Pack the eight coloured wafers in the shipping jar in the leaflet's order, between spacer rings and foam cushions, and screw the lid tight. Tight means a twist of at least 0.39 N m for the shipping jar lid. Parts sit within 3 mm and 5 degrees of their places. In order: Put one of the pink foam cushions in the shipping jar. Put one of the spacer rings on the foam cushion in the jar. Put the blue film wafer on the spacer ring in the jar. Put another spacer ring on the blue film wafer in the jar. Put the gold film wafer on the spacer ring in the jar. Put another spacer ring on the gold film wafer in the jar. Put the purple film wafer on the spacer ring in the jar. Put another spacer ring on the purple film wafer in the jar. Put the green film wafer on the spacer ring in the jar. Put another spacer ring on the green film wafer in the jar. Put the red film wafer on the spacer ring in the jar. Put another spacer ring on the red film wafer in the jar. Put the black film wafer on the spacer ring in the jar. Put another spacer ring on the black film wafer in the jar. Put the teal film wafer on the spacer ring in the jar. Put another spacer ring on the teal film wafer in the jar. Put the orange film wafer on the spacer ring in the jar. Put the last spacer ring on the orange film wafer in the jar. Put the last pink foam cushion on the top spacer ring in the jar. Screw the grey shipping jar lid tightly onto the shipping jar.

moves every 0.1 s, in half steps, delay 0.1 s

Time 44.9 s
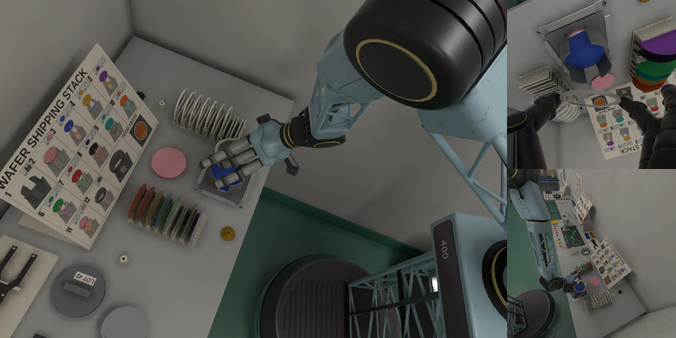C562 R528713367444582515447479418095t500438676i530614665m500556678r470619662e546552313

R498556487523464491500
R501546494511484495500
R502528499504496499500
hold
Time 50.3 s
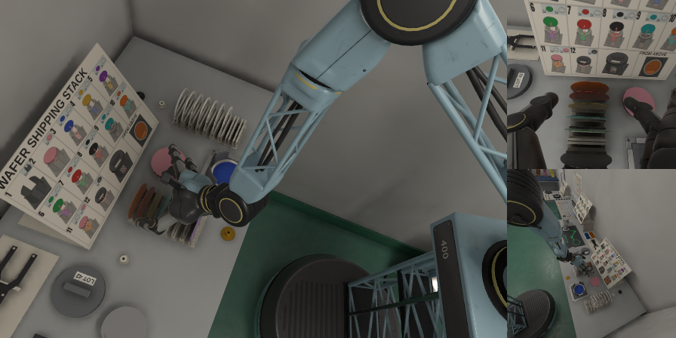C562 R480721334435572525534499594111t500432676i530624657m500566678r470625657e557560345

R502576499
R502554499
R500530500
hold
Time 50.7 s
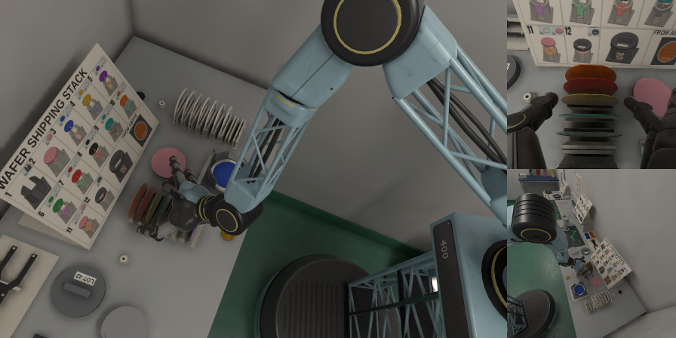C562 R480735334434571525535500594111t500432676i530624657m500566678r470625657e553576349

hold
hold
R502506499t500504500m500496500
R502510499t500507500m500495500
R500508500t500510500m500495500
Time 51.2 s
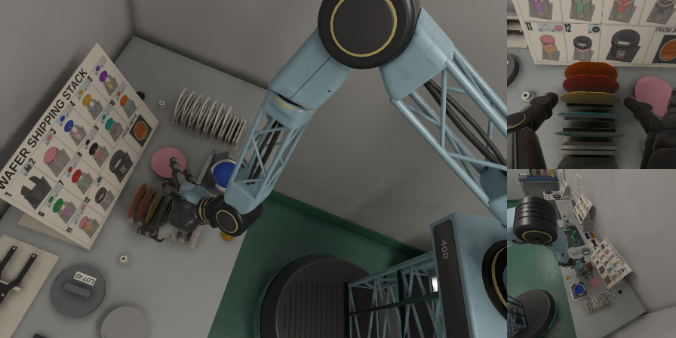C562 R480736334434571525535500594111t500432676i530624657m500566678r470625657e552578350

Rt500503500m500495500
Rm500495500
Rt500496500m500498500
Rt500499500i500498501m500496500r500497503
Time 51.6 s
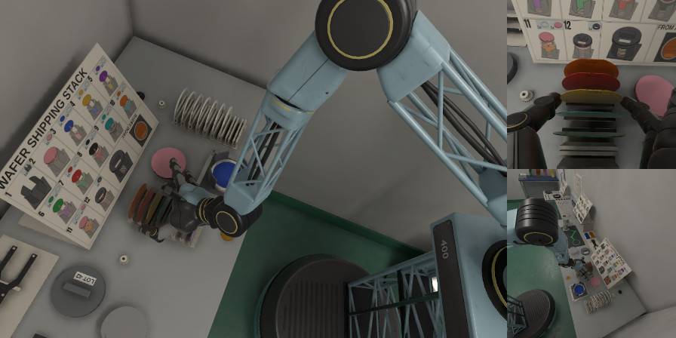C562 R480737334434571524535500594099t500438676i530624657m500559678r470625657e552579350

Rt500501500i500497503m500496500r500494505
Rt500503500i500496504m500496500r500494505
Ri500494505m500496500
Rt500503500i500497502r500497503
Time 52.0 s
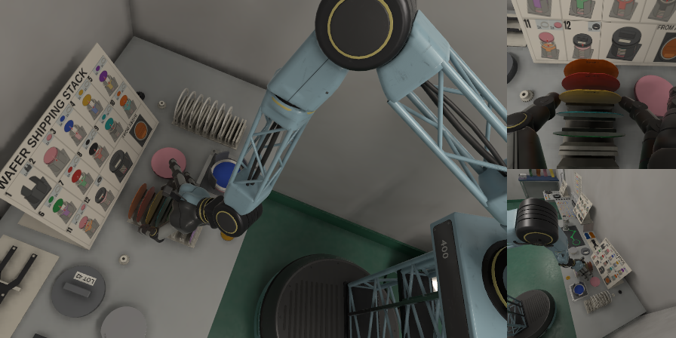C562 R480737334434571524535500594097t500436676i530622659m500557678r470620661e552579350

R500492500t500503500r500497502
R500480500
R502462499r500499500
R502448499r500499500
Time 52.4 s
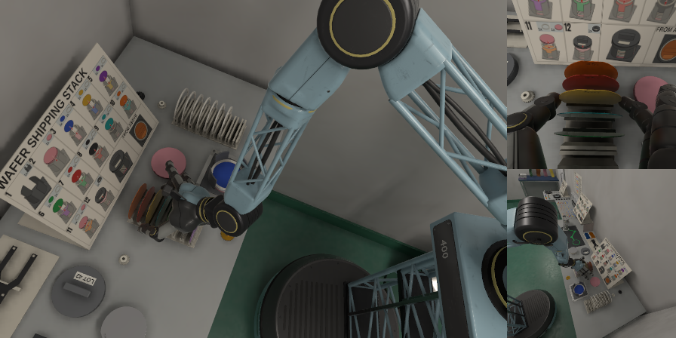C562 R480735334434571524535500594096t500437676i530614666m500557678r470616664e552577350

R500434500
R501428502502498499500
R507426503510488493500
R513430508522474490500
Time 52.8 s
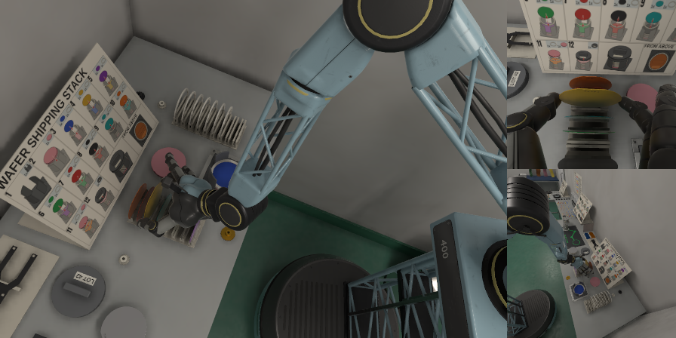C562 R481722334434571524534499594096t500437676i530614666m500557678r470615664e557565347

R522444514538454481500
R530460523554436476500
R542476530565424471500
R551490536569418470500
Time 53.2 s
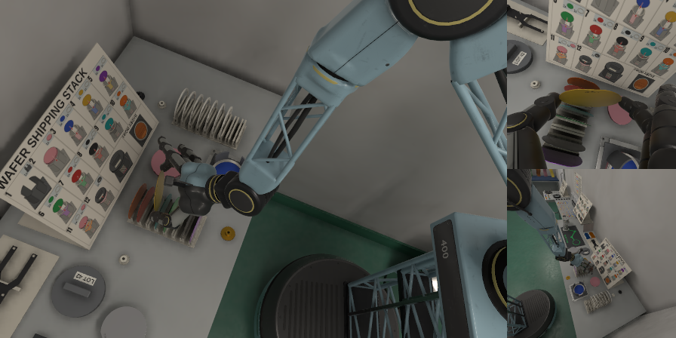C562 R485711337435573522502473596096t500437676i530614666m500557678r470615664e559549336

R561498540569414470500
R568498546569414470500
R573498547567414471500
R570498546567412471500
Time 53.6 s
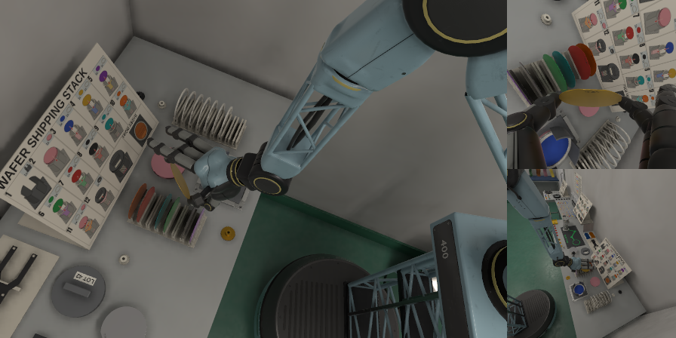C562 R497709345438576520443439554096t500437676i530614666m500557678r470615664e558542325

R572500548567412471500
R571502548566412472500
R569502545564410473500
R564504541562410474500
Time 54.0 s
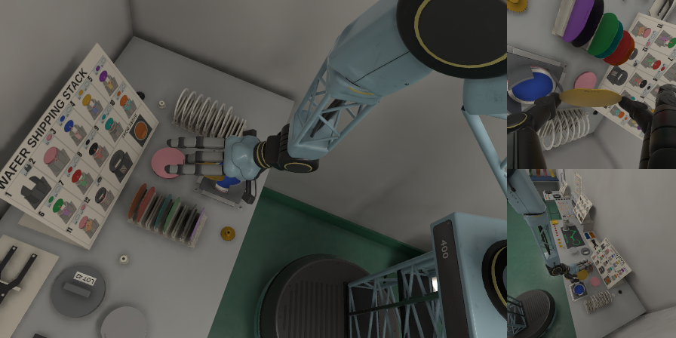C562 R513709355441579518420445476096t500437676i530614666m500557678r470615664e555541317

R554518536561412476500
R544536528557416478500
R531556520547430480500
R522566514534450486500
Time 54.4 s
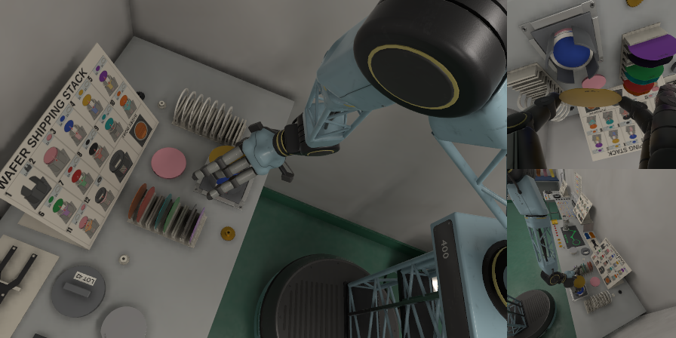C562 R524713362444582515451482415096t500437676i530614666m500557678r470615664e546549310

R513560508520472494500
R508544504509490496500
R501522502504498499500
R500506500
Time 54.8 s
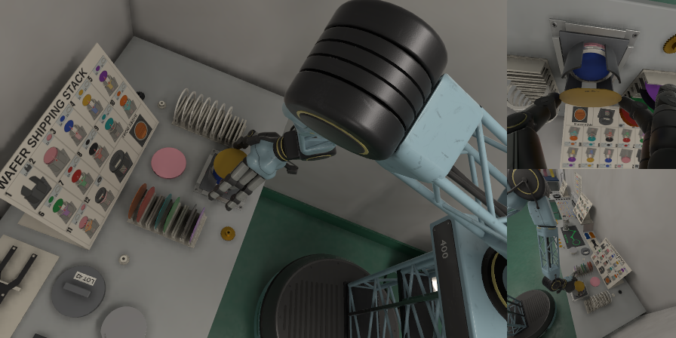C562 R528725364446583515474500404096t500437676i530614666m500557678r470615664e537565308

hold
hold
R498502501
R497506499
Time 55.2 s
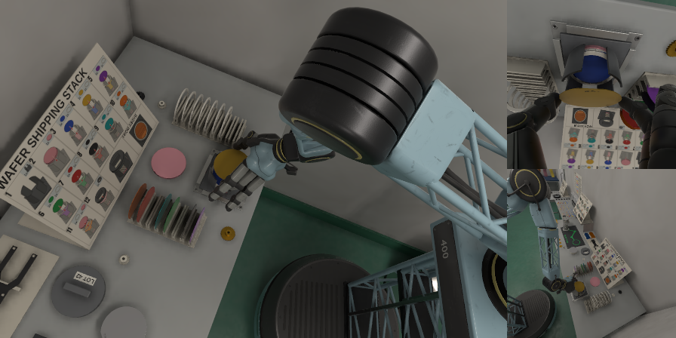C562 R528725365446583515474501404096t500437676i530614666m500557678r470615664e536566308

R498512501
R500518500
R500526500
R500534500
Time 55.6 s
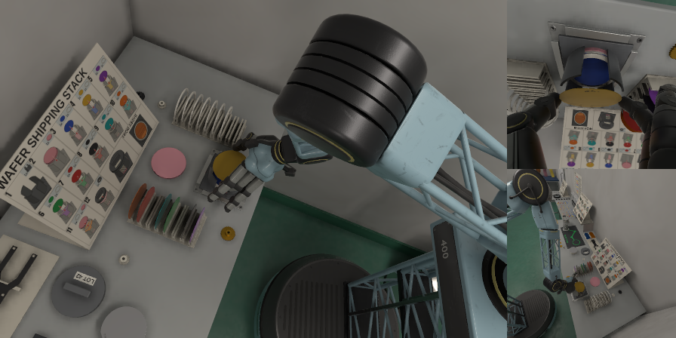C562 R527728365446583515474500404096t500437676i530614666m500557678r470615664e535568308

R502542499501500504500
R502546499502500511500
R502544499503500515500
R503536501505500518500
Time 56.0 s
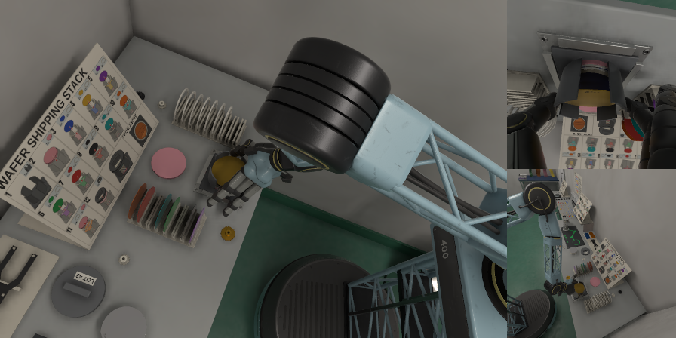C562 R527737365442580516474500404096t500437676i530614666m500557678r470615664e532578310

R504526499506500515500
R504516499503500512500
hold
hold
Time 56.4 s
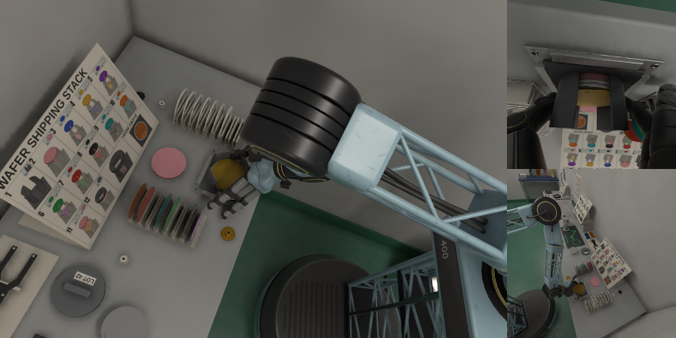C562 R528742365435574518473500404096t500437676i530614666m500557678r470615664e530589314

R500500500
hold
Rt500502500i500505496m500497500
R500498500t500501500i500502499m500499500
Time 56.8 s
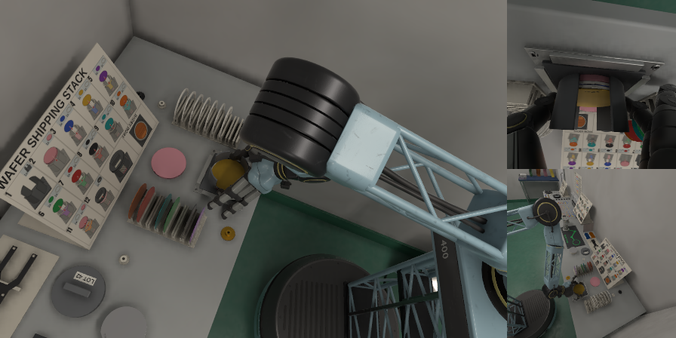C562 R528742365435573518473500404096t500437676i530614666m500557678r470615664e530590314

Rt500499500i500501500m500501500
R500498500
R500496500t500498500i500499501m500501500
R500484500m500501500
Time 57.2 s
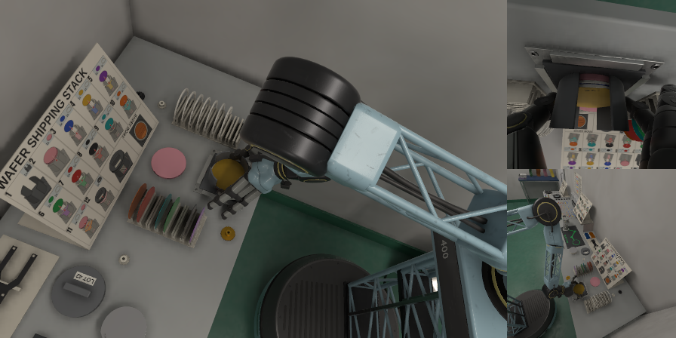C562 R528742365435573518473500404098t500436676i530614666m500558678r470615664e530590314

R500464500t500496500m500503500
R502434499t500494500i500504497m500508500r500504498
R500406500500502500500i500507494m500508500r500507495
R499394503491508501500t500498500i500508494r500507495
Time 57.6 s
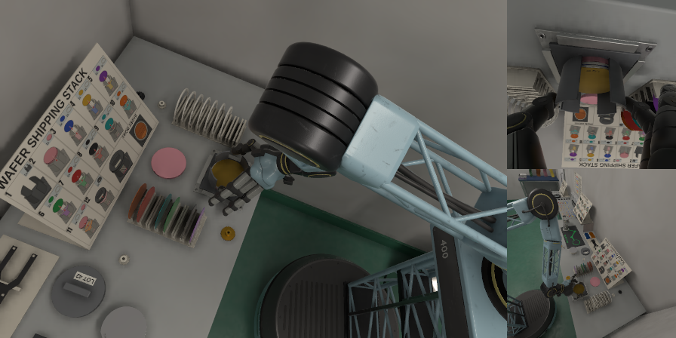C562 R528732365435573518473500404107t500432676i530615665m500563678r470617663e531583313

R498398508482520505500r500505496e549384501
R499424520466540511500i500505496r500504497
R498454526451556514500i500504496
R495478535439568517500i500503497
